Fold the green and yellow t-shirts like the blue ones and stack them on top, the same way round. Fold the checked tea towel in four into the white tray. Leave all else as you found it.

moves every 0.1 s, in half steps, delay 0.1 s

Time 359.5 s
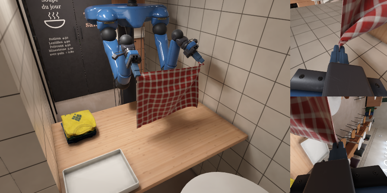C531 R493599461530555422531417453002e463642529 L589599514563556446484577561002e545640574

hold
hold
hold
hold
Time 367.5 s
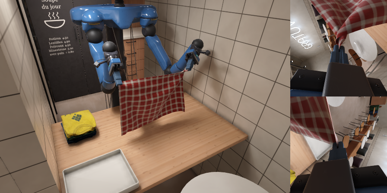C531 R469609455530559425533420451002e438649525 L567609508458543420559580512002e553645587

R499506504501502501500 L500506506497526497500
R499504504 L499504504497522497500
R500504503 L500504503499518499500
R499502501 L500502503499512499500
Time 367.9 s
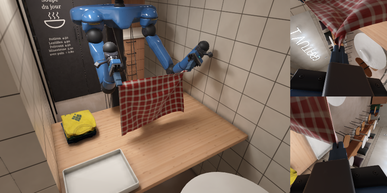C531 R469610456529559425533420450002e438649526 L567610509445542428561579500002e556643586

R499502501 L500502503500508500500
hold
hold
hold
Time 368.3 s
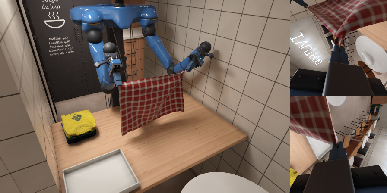C531 R469610456529559425533420450002e438650526 L567610509442542430561579497002e556642586

hold
R497498500
L500498500
R497498500
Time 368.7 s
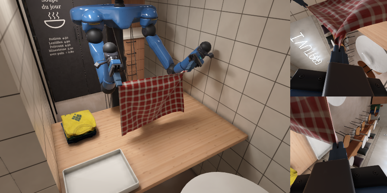C531 R469610456529559425533420450002e438649526 L567610509442542430561579498002e556642586

hold
L499500501
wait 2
L500498500
hold
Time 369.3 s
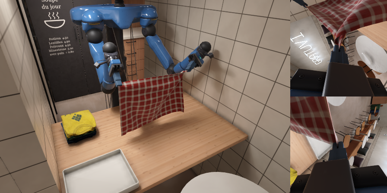C531 R469610456529559425533420450002e438649526 L567610509442542430561579498002e556642585

hold
hold
hold
hold
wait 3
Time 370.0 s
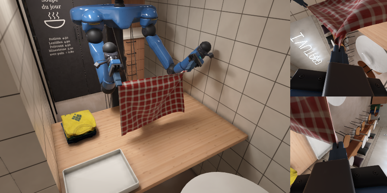C531 R469610456529559425533420450002e438649526 L567610509442542430561579498002e556642585

hold
hold
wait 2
R501502496 L503500497
R504504490 L506504492500498500500
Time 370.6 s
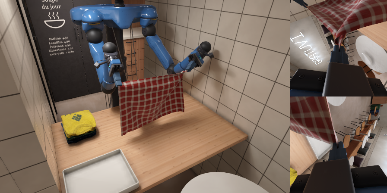C531 R469610456529559425533420450002e438649526 L567610509442542430561579498002e556642585

R509506483503500500500 L509506483
R512508478504500501500 L512510478501498501500
R515512472 L518512472501496501500
R516514468501500501500 L519516468503494503500
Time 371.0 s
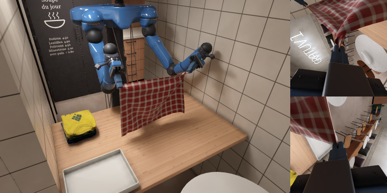C531 R471612451528561426534422448002e439648524 L569612505443542429560580499002e557641584

R519516468503500503500 L516518468504494501500
R518518469504500501500 L518518469504494501500
R515520472504500501500 L518518472503494503500
R512520475504500501500 L515520475503492503500
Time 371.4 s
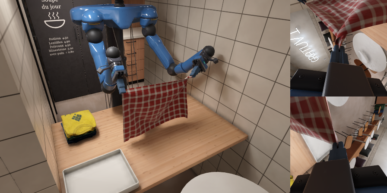C531 R475616444527564428535424446002e440647523 L573616498445543428558581504002e557639581

R510520482503500503500 L510520482503492503500
R506520489503500503500 L506522492504494501500
R500522500504500501500 L500522500504494501500
R494524508504500501500 L494522508506494503500
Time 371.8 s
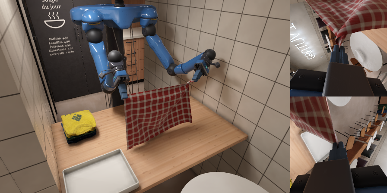C531 R477621440526566430536426444002e440647523 L575621494448544426556582509002e555640582

R490526518504500501500 L491526517507494502500
R487528524506500503500 L487528524507492502500
R484532529 L482530531508492503500
R481534535504500504500 L481534535510492502500
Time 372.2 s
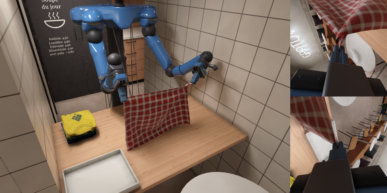C531 R475627444525569432537428441002e437651528 L573627498452547426554582516002e551646586

R478534538506502503500 L479534536510492502500
R478534538506502503500 L478534538510492502500
R478536538506500503500 L477536536510492502500
R479536536507500504500 L478536535511492503500
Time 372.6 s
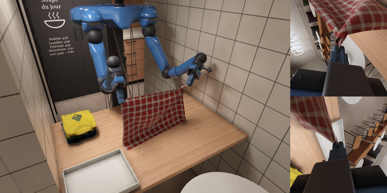C531 R470635453523572434538431438002e433656536 L568635506456552426552581526002e544652592

R479538536507500504500 L479538536511490503500
R479538536507500504500 L479538536511488503500
R479540539508500503500 L478540538513486502500
R478540541510500504500 L477540539513486502500
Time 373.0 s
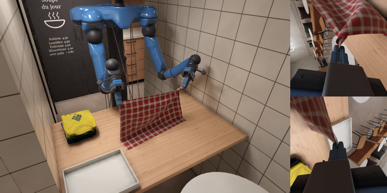C531 R466643461521576438540436435002e428660544 L564644514461557428547580537002e536658600

R477540542511502506500 L475540541514486503500
R477540542511502506500 L475542541514486503500
R477542542510500504500 L474544542514484503500
R477542542508500506500 L475544543514484503500
